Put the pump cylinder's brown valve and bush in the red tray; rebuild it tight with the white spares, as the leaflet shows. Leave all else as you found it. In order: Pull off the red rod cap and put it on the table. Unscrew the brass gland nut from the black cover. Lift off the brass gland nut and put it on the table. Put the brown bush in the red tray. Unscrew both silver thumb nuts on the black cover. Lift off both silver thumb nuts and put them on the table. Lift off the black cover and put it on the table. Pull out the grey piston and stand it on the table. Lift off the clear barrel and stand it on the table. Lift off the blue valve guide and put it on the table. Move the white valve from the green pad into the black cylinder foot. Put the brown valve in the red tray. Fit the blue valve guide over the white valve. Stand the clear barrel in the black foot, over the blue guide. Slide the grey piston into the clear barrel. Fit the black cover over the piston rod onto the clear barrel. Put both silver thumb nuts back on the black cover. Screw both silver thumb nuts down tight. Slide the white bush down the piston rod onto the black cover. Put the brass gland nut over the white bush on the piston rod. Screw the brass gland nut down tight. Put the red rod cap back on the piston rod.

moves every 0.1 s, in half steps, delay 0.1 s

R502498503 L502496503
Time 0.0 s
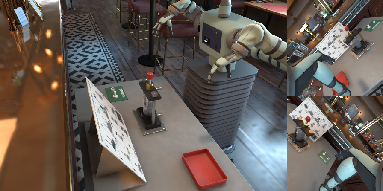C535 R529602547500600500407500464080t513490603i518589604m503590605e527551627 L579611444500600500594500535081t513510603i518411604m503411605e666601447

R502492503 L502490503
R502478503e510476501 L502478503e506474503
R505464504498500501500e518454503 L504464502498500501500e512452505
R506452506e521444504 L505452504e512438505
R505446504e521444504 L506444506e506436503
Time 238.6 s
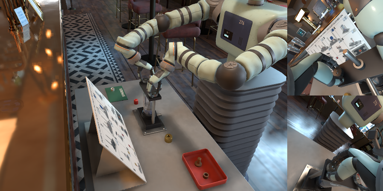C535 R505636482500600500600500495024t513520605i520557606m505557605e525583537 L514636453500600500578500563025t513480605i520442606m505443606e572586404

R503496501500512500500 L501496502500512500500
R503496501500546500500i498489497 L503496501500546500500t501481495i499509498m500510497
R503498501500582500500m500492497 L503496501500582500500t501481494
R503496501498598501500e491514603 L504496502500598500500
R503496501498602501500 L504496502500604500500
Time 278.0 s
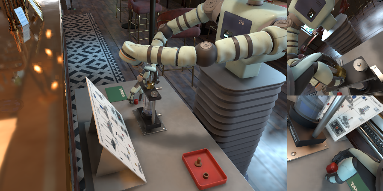C535 R492685504500600500421500439038t513514604i520564605m506565605e536608581 L510633468500600501421501438028t513481604i521441605m505440605e559582437

L503498498498496501500m500499500
L505498497500490500500t500502500i500499500m500499500
L503498498500454500500t500502500i500498500m500498499
L503498498500416500500t500503500i500497500m500497500
L504498495501398502500t500506500i499493500m500494500
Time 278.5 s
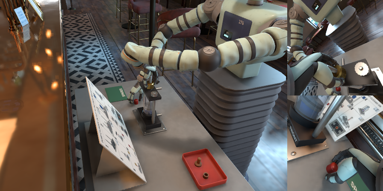C535 R492685505500600500421500439038t513514604i520564605m506565605e536608581 L509633468500600499440499420034t513484604i521438605m505438605e560584431

L505496497501396502500t500505500i499495500
R503496501 L506494499503394501500t500503500
L504496500503394501500
L503498501503396501500
L504498502503396501500
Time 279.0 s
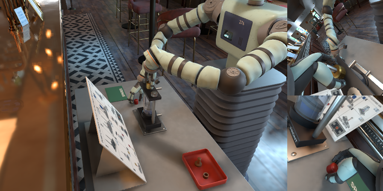C535 R493684504500600500421500439038t513514604i520564605m506565605e536608581 L510633467500600498534498406044t513489604i520432605m505432605e573591405

L504496502501396502500
L504496502501396502500
L502496503502396503500
L501496502501396502500
L501496502498396501500
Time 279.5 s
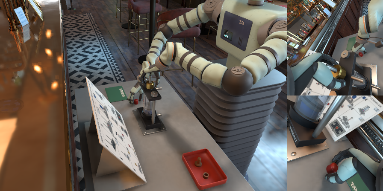C535 R493685504500600500421500439038t513514604i520564605m506565605e536608581 L510633467501600500597499477044t513489604i520432605m505432605e576588400

L502496503498396501500
L501496502498396501500
L503496501498404501500
L503496501496440500500
L503496501496480500500
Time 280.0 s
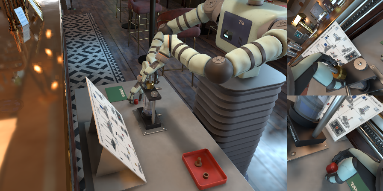C535 R492685505500600500421500439038t513514604i520564605m506565605e536608581 L510633467500600501577499564044t513489604i520432605m505432605e566587415

hold
hold
Lt500496500i500503500m500503500
Lt500494500i500505500m500505500
Li500505500m500505500
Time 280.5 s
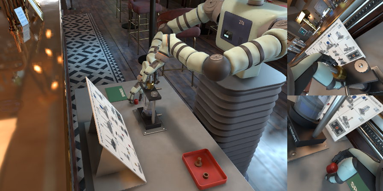C535 R493685504500600500421500439038t513514604i520564605m506565605e536608581 L510633467500600500574500567041t513488604i520434605m505434605e565586418

Lt500495500i500505500m500505500
L503496501500502500500t500496500i500505500m500505500
Lt500501500i500505500m500505500
L504498500t500499500i500501500m500501500
L504498500500502500500t501491498i499504499m500504498
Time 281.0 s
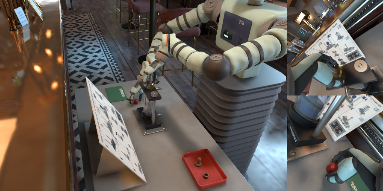C535 R492685504500600500421500439038t513514604i520564605m506565605e536608581 L510633467500600499575500566032t513484605i520440606m505440606e565586418

L504496500500504500500t501482496i499507498m500507497
L504496500500512500500t502478494i499511497m500510496
L503498501502546499500
L503498498502584499500i498512497m500511496
L503496498501600502500
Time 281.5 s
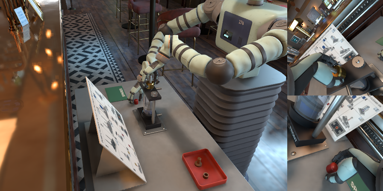C535 R492685505500600500421500439038t513514604i520564605m506565605e536608581 L510633468501600500589499545028t513481604i521440605m505440605e567588415

L504496500501604502500
L504496500500604500500m500511497
L504498500502604499500
L504496500503604501500
L504496500503604501500
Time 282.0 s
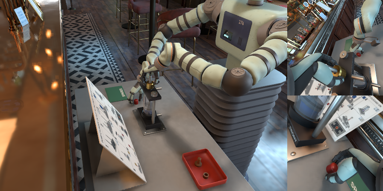C535 R492685504500600500421500439038t513514604i520564605m506565605e536608581 L510633467501600499586499450028t513481604i520440605m505440605e576589400

L504498500502604499500
L503496501502604499500
L504496500502604499500
L504496500502602499500
L504498500500604500500
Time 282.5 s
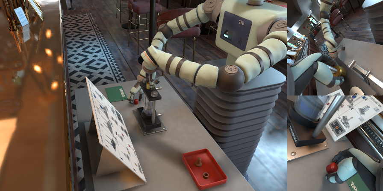C535 R492685504500600500421500439038t513514604i520564605m506565605e536608581 L510633467500600500505500400028t513481604i520440605m505440605e572589405

L504496500498604501500
L504496500498604501500
L504496500498596501500
L504496500498558501500
L506496499497520499500t500480494
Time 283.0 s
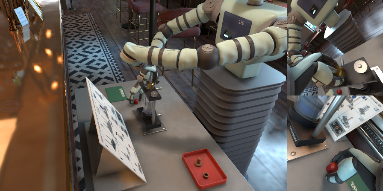C535 R492685505500600500421500439038t513514604i520564605m506565605e536608581 L510633468500600502424501436028t514481604i520440605m505441605e560583433

hold
hold
L505496497498498501500t500484496i499508498m500507497
Lt500495499i500503499m500503499
L504496500498496501500t501501500i500499500m500499500
